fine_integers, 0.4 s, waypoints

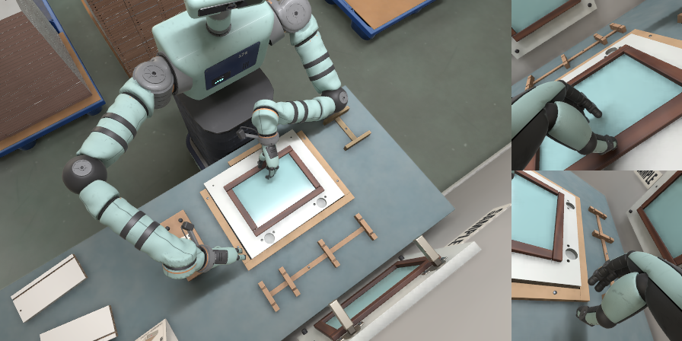R 569 -301 108, -8 5 -100, 58 82 0, 31, tips 13 18 104, 20 61 106, 5 61 106. L 399 -66 43, -1 -31 -95, -100 0 1, 19, tips 11 -17 105, 13 -61 105, 6 -37 62. Base. Camera 681 -288 1027, -29 19 -94, 55 83 0
56879,-30114,10848,-9289,-29090,-392,3081,1250,1776,10400,1970,6087,10579,524,6148,10552,39862,-6599,4300,20556,-20428,3140,1923,1150,-1720,10549,1288,-6107,10539,564,-3698,6169,0,0,0

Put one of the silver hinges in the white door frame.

56791,-30080,10989,-9222,-29235,-387,3089,1227,1747,10403,1965,6080,10581,519,6119,10470,39721,-6591,6385,20544,-20438,3346,1916,1174,-1708,10432,1289,-6065,10536,564,-3684,6109,-8,-15,0
